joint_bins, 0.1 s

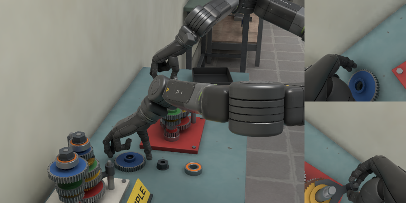R joints 119 24 -102 97 -108 74 -103, 564 -46 961, 0 0 -100, 100 0 0, 13, tips 15 32 124, 24 61 125, 6 60 125, -9 40 61, -20 39 55. L joints 111 43 -113 95 63 -55 65, 611 209 852, 0 1 -100, -100 -1 0, 90, tips 15 6 124, 24 -99 126, 6 -99 126, -10 -41 64, -22 -39 58. Torso joints 202. Base. Camera 326 1105 1435, 22 -88 -42, -97 -23 -2

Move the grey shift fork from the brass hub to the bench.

128 128 128 128 128 128 128 0 128 128 128 128 128 128 128 128 128 128 128 128 128 128 128 128 128 128 128 128 128 128 236 128 126 128 128 130 128 128 131 128 128 128 128 128 128 128 128 128 128 128
